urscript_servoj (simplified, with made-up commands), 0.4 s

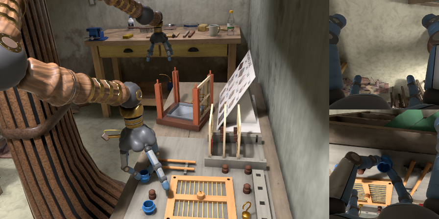R joints 74 75 -138 124 40 -67 28, 415 -347 54, 8 -9 -99, 74 67 0, 27, tips 0 -23 178, 128 0 170, 0 23 178, -127 0 171. L joints 43 57 70 52 -52 -84 41, 366 938 105, 0 0 -100, 67 -74 0, 195, tips 0 110 179, 110 0 179, 0 -110 179, -110 0 179. Torso joints 494. Camera 584 -1123 673, -9 89 -44, 100 7 -7
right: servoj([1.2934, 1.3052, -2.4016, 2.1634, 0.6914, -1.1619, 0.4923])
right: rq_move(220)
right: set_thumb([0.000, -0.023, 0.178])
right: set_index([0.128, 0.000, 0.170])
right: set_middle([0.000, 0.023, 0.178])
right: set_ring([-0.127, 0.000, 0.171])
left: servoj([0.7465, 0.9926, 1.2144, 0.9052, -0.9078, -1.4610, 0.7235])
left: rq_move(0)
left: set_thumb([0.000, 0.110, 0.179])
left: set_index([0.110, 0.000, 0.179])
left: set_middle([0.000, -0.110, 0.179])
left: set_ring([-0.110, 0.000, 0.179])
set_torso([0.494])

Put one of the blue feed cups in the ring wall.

right: servoj([1.1655, 1.3256, -2.2846, 2.2385, 0.7836, -1.2723, 0.5304])
right: rq_move(239)
right: set_thumb([0.000, -0.016, 0.175])
right: set_index([0.119, 0.000, 0.176])
right: set_middle([0.000, 0.012, 0.173])
right: set_ring([-0.118, 0.000, 0.176])
left: servoj([0.7456, 0.9934, 1.2141, 0.9066, -0.9084, -1.4627, 0.7236])
set_torso([0.493])
